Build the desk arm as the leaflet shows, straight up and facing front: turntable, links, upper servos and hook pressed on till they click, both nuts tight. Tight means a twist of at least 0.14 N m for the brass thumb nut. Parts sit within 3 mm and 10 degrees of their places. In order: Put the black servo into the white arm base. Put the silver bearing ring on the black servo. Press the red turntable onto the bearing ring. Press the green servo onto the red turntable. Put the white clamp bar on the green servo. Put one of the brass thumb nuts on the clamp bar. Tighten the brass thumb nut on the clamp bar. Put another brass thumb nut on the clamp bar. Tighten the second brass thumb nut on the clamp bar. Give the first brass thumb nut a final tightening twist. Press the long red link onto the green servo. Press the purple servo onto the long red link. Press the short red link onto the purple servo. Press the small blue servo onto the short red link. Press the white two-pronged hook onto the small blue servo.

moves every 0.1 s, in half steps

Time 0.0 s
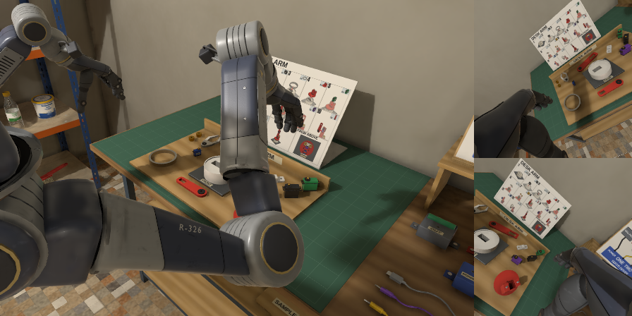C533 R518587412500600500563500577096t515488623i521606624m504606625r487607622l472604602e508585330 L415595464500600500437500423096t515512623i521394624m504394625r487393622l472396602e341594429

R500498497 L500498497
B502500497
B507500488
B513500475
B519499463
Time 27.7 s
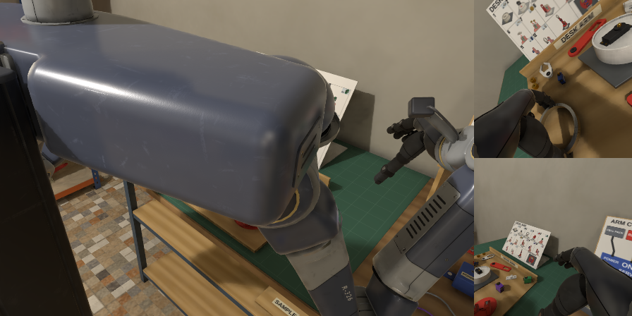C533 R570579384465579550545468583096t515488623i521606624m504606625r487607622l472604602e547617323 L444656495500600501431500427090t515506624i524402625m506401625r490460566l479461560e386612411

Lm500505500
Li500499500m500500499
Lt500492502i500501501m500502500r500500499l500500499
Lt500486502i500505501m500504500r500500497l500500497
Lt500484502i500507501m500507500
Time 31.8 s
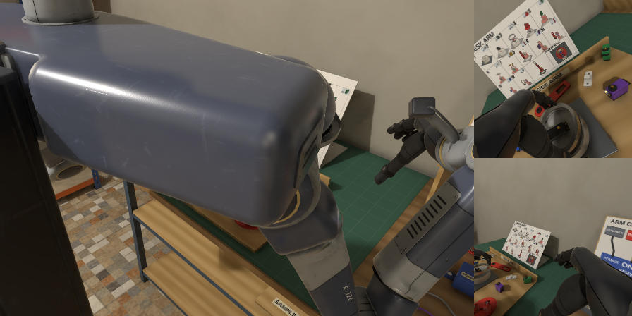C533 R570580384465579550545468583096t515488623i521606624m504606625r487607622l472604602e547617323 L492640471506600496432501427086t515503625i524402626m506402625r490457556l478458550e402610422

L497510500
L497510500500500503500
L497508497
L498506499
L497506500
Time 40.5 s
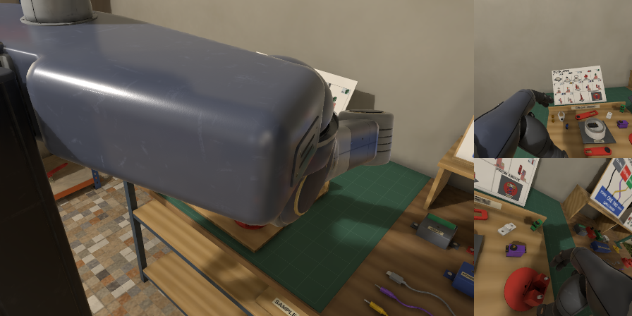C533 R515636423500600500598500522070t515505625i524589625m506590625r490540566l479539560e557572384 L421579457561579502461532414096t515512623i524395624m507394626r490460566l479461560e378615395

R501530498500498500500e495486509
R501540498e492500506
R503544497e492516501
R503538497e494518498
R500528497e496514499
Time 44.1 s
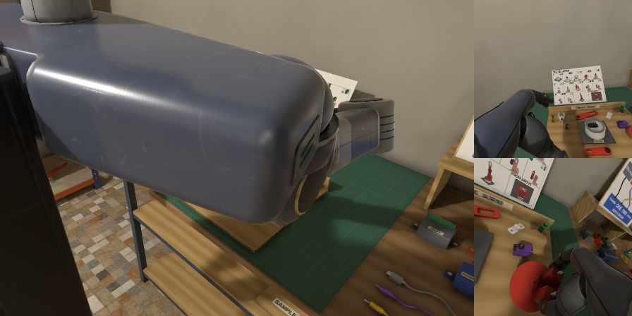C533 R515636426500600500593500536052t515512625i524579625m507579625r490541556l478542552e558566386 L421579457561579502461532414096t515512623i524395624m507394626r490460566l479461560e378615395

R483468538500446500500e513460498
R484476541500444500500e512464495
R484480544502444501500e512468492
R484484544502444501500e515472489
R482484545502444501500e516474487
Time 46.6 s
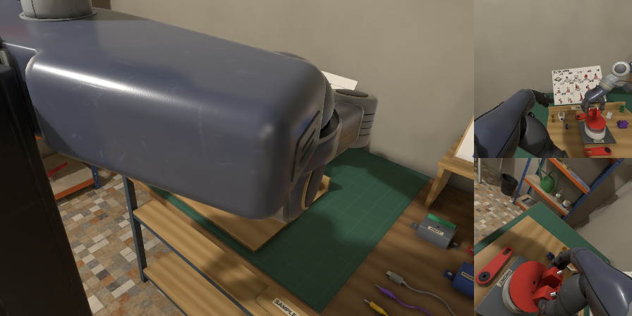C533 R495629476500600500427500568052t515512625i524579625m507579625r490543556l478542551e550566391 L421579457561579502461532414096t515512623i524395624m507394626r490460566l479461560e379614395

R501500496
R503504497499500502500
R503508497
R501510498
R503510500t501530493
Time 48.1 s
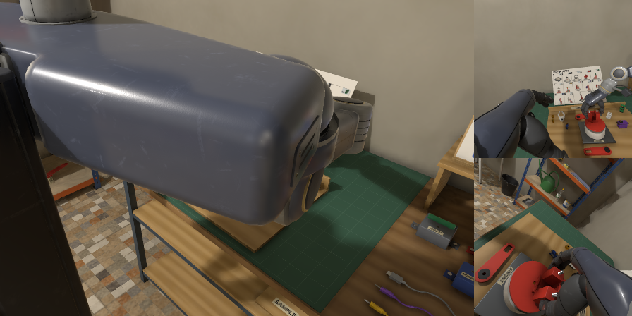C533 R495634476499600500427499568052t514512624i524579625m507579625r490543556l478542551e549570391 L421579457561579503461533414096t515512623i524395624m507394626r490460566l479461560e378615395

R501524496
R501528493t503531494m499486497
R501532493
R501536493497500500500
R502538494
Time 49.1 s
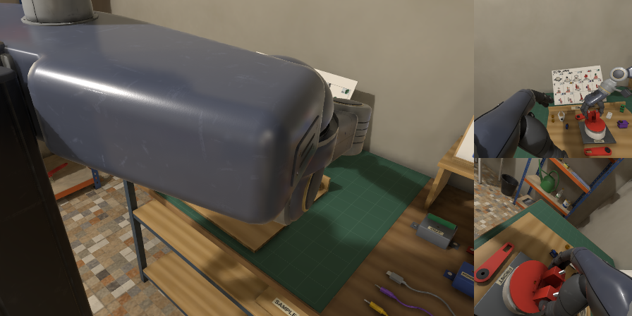C533 R495635477499600500427499568052t514511624i524578626m506579625r490543556l478542551e548571391 L421580457561579502461532414096t515512623i524395624m507394626r490460566l479461560e378615395

hold
Rt502525496i499488498m500488497
Rt500510499i500495499m500495499
Rt500499500i500501500m500501500
Rt500498500i500502500m500502500
Rt500498500i500503500m500503500
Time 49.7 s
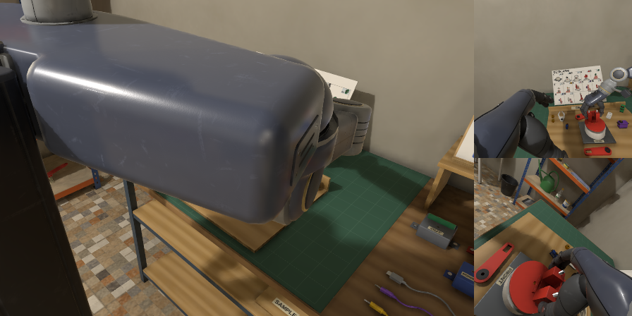C533 R495635477499600500427499568057t515508624i524580625m506580625r490543556l478542551e549571391 L421579457561579502461532414096t515512623i524395624m507394626r490460566l479461560e378615395

Rt500497500i500504500m500504500
Rt500494500i500508500m500507500r500499502l500499501
Rt500496500m500506500r500498506l501498505
Rt500499500r500499504l501499504
Rr500497504l501499503
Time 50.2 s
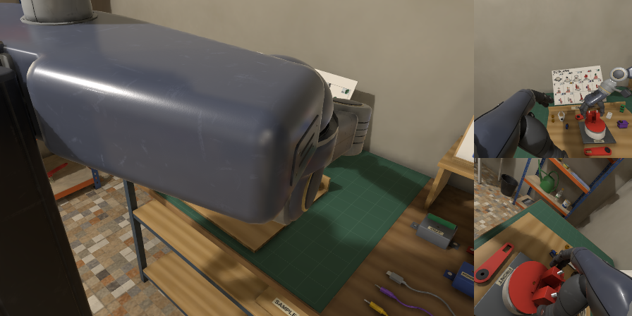C533 R495635477499600500427499568069t514504624i524588625m506588625r490541560l478540555e549571391 L421579457561579502461532414096t515512623i524395624m507394626r490460566l479461560e378615395

Rr500498504l501498503
hold
Rl500500502
Rr500500502l500500501
R500498497t501501500r500501502l500501501
R500494497l500500501
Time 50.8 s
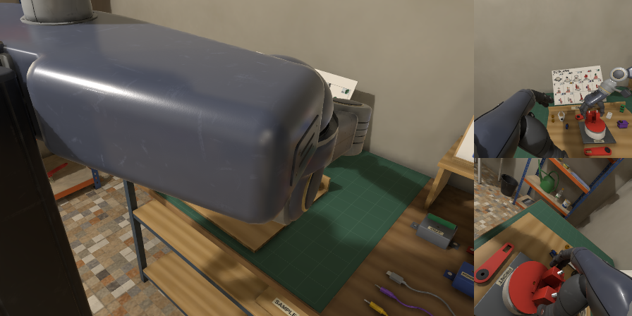C533 R495635477499600500427499568068t515505624i524588625m506588625r490540566l479539558e549571391 L421579457561579502461532414096t515512623i524395624m507394626r490460566l479461560e378615395

R501488496l500501501
R503478497
R503466497
R503448497e507468504
R501434496e508460506
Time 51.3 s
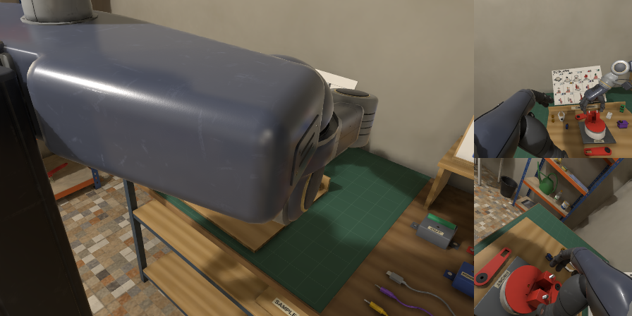C533 R495626477499600501427499568068t515505624i524588625m506588625r490540566l478539559e550566391 L421579457561579502461532414096t515512623i524395624m507394626r490460566l479461560e378615395

R500452497
hold
hold
hold
hold
R501498496
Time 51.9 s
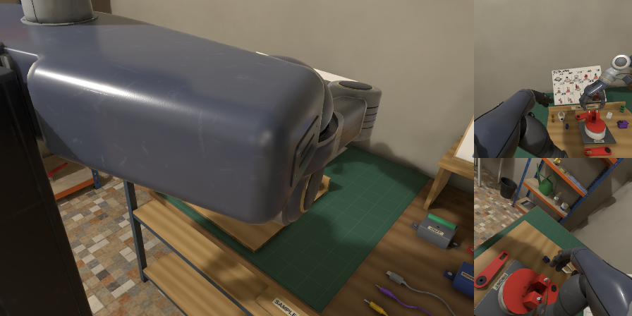C533 R495622477499600500427499568068t515505624i524588625m506588625r490540566l478539559e551563391 L421580457561579502461532414096t515512623i524395624m507394626r490460566l479461560e378615395

R504498495
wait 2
R500498497
hold
R500494497
R503476497
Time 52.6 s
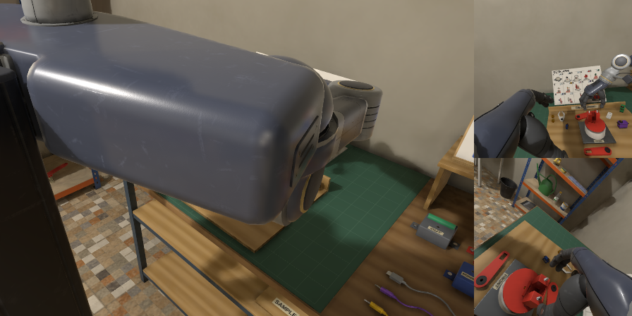C533 R495621476499600500427499568068t515505624i524588625m506588625r490540566l478539559e551563391 L421580457561579502461532414096t515512623i524395624m507394626r490460566l479461560e378615395

R503454497
R501426496
R501404496e503444503
R500394497
R500392497
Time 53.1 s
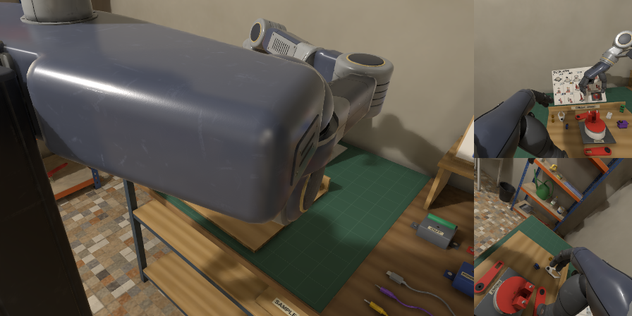C533 R495597476499600501427499568068t515505624i524588625m506588625r490540566l478539559e553551391 L421579457561579502461532414096t515512623i524395624m507394626r490460566l479461560e378615395

R501392496
R503392497e486444504
R501394496e482440503
R500396497
R500408497
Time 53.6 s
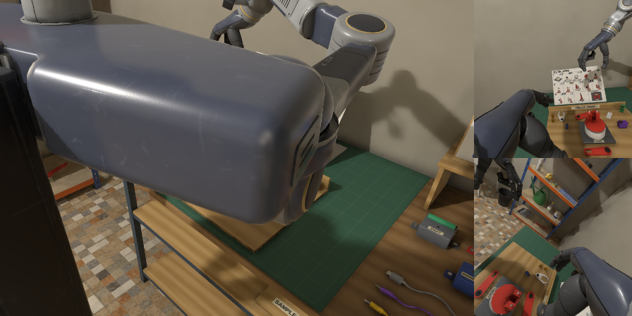C533 R495568476498600501427498568068t515505624i524588625m506588625r490540566l478539559e549537392 L421580457561579502461532414096t515512623i524395624m507394626r490460566l479461560e378615395

R503424497
R503444497
R503462497
R501480496
R501492496
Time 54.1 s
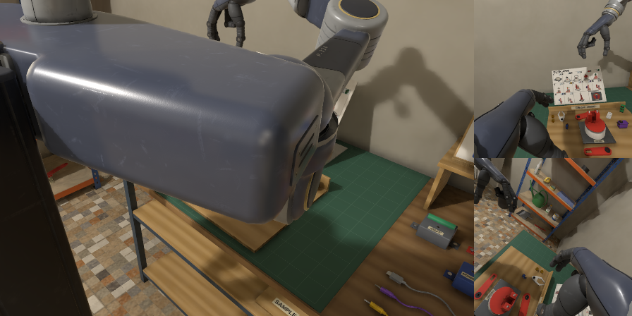C533 R495557476498600500427499568068t515505624i524588625m506588625r490540566l478539559e545531392 L421580457561579502461532414096t515512623i524395624m507394626r490460566l479461560e378615395

hold
hold
R501502496 L500502497
R501510496e497504500 L500508497e502510501
R503520497e494516500 L501520496e499520502
R501530498e495532503 L503530497e499532502
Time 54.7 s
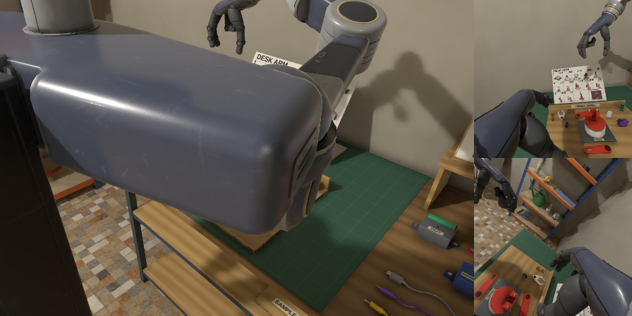C533 R496560476499600500427499568068t515505624i524588625m506588625r490540566l478539559e545532392 L421583457561579502461532414096t515512623i524395624m507394626r490460566l479461560e378617395

R500540497e497542503 L501540498e503540500
R501550496e502546501 L501548498e508546496
R501548496e502546501 L501548496e507546495
R501540496e497542503 L501540496e501542498
R501536496e496540502 L501536496e499538502
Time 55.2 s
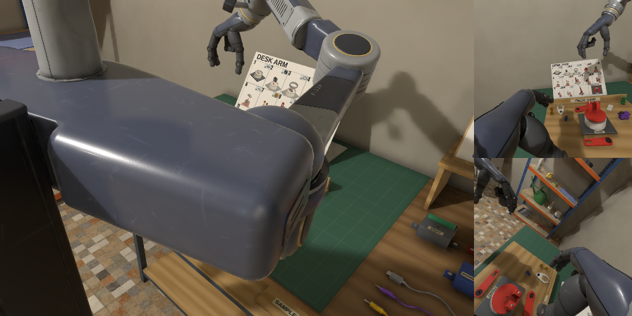C533 R495573476498600500427499568068t515505624i524588625m506588625r490540566l478539559e545544392 L421596457561579502461533414096t515512623i524395624m507394626r490460566l479461560e380629394

R501538496e496540502 L500538497e499538502
R501540496e496542502 L500540497e500540500
R501540496e497542503 L501540498e502540501
R501536496e495540503 L503536497e500538503
R500536497e495540503 L501536496e497538503
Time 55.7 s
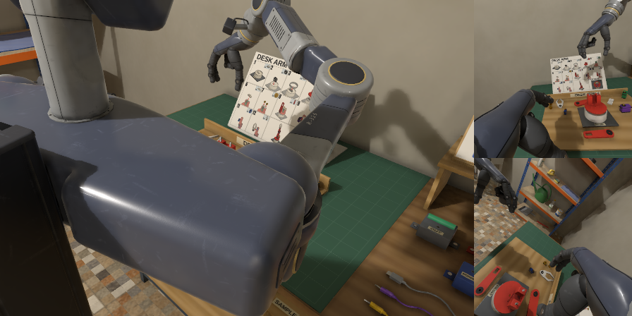C533 R495584476499600500427499568068t515505624i524588625m506588625r490540566l478539559e545555392 L421607457561579502461532414096t515512623i524395624m507394626r490460566l479461560e380641394

R500540497e496542502 L500540497e499540502
R501540496e496542502 L500540497e499540502
R503540497e497544503 L501540498e502542501
R503538497e497542503 L503538497e500540503
R501538496e496540502 L501538496e499540502
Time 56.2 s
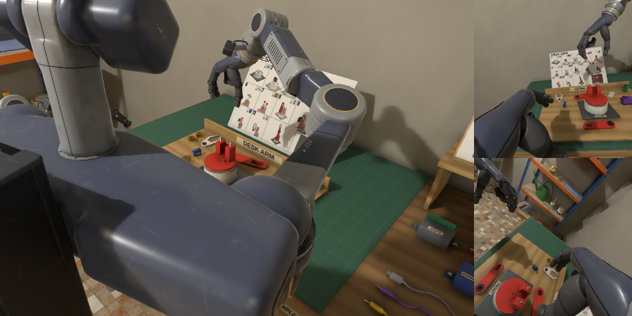C533 R495596476498600500427499568068t515505624i524588625m506588625r490540566l478539559e545567392 L421619457561579502461532414096t515512623i524395624m507394626r490460566l479461560e380652394

R500536497e496540502 L500536497e496538505
R500530497e492538504 L500528497e491534508
R501520496e493526502 L501518498e492524506
Re497512503 L503508497
hold
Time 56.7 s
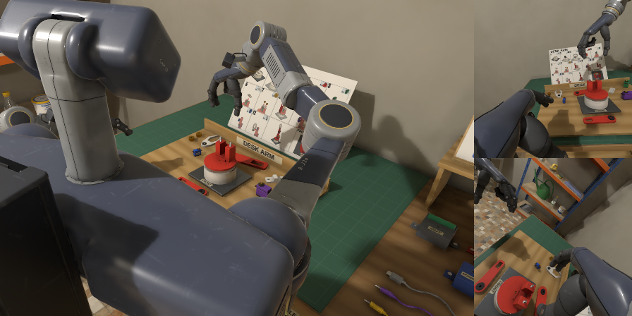C533 R495601476499600500427499568068t515505624i524588625m506588625r490540566l478539559e545575392 L421624457561579502461532414096t515512623i524395624m507394626r490460566l479461560e378660395

hold
L500500497
hold
R503500497 L503498497t500497501i500506501m500503500
R514504480502506501500 L523496498499498502500t500489501i500514501m500511499
R531508461506514502500 L547494498496496505500t500488501i500514500
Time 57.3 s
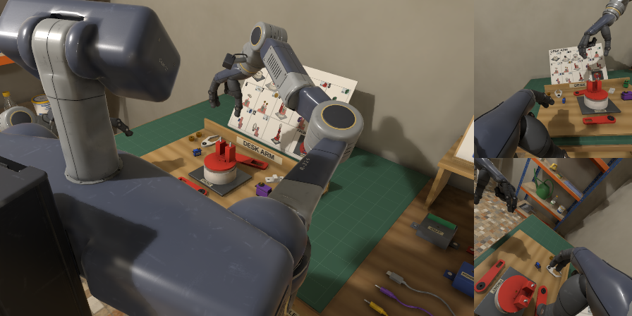C533 R496602475498600501428498569068t515505624i524588625m506588625r490540566l478539559e548575391 L423624457561579502462532413092t515508624i524402626m507399625r490460566l479461560e378660396

R552512439509522508500 L574490497495492506500t500488500i500511500m500511500
R563516422511528512500e604504402 L593486498495490509500t500489500i500512500m500513501
R567518412512530513500e597502386 L603486499494490510500t500488500i500513500m500512500
R568520408511530512500e586524384 L606486498492488509500t500487500i500511500m500512500
R569522406510530513500e574548382 L608486500492488509500t500489500i500512500m500512500
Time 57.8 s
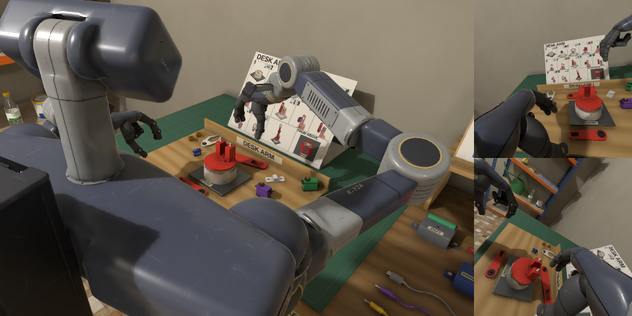C533 R513607455491599513449484585068t515505624i524589625m506588625r490540566l478539559e574578363 L448621457554584502467523408053t515488625i524423625m506418625r490460566l479461560e379652411

R570522408510532516500e560564380 L609486498492488509500t500490500i500505500m500512500
R572522409509532518500 L609486498494488508500t500491500i500505500m500505500
R571522410509530518500 L611486499495486509500t500497500m500505500
R569522409507530516500 L611490499495486509500t500497500
R570522408506532518500e494552361 L609494498495488509500t500497499i500503499m500504499r500500499
